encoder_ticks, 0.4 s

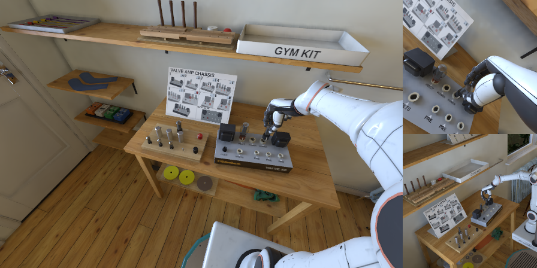R joints 2 -3 117 13 36 -43, 604 43 176, 3 1 -100, 96 27 3, 19, tips 21 47 176, 34 87 178, 9 88 178, -14 61 79, -31 60 73. Torso joints 434. Base. Head 19 47. Camera 16 182 680, 64 22 -73, 32 -95 0
2073,2013,3374,2196,2455,1561,19,21,47,176,34,87,178,9,88,178,-14,61,79,-31,60,73,434,0,0,2048,2263,2585

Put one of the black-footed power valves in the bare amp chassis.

2071,2014,3376,2196,2449,1564,4,25,80,163,31,69,172,8,71,170,-14,61,79,-30,59,73,434,0,0,2048,2262,2585
